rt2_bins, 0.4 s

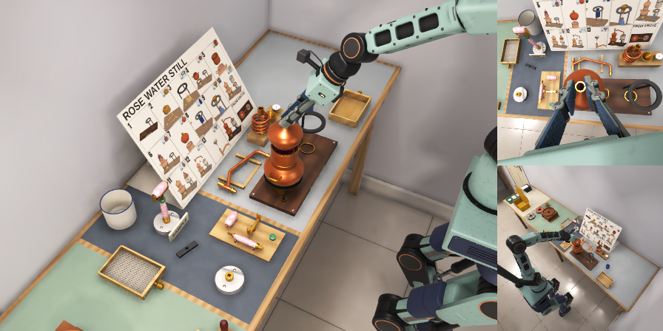R 561 63 294, 52 14 -84, 27 -96 0, 19. Base. Camera 178 962 1167, 33 -59 -74, -88 -48 -1

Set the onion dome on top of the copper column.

0 128 129 122 127 130 126 237 128 128 128
